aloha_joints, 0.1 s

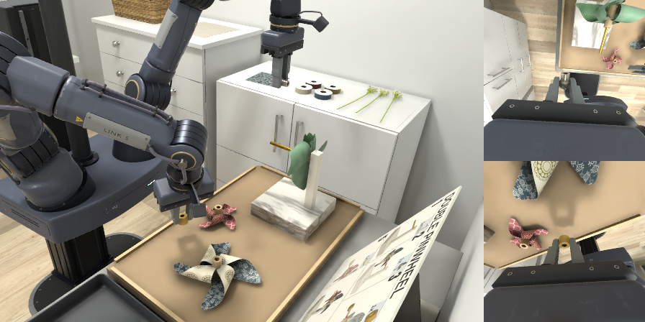R joints 7 37 26 93 -20 71 60, 434 -110 70, -26 19 -95, -52 -85 -3, 21. L joints -10 23 6 63 -22 98 7, 494 210 295, 1 0 -100, -12 -99 0, 19. Torso joints 380. Base. Camera 863 -612 600, -42 75 -51, 86 51 3
[-0.183, 0.405, 0.113, 1.107, -0.388, 1.718, 0.123, 0.18, 0.125, 0.643, 0.454, 1.631, -0.351, 1.240, 1.048, 0.19, 0.380, 0.000, 0.000, 0.000]

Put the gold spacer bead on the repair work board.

[-0.183, 0.405, 0.113, 1.107, -0.388, 1.718, 0.123, 0.00, 0.181, 0.695, 0.440, 1.607, -0.312, 1.273, 1.001, 0.00, 0.380, 0.000, 0.000, 0.001]
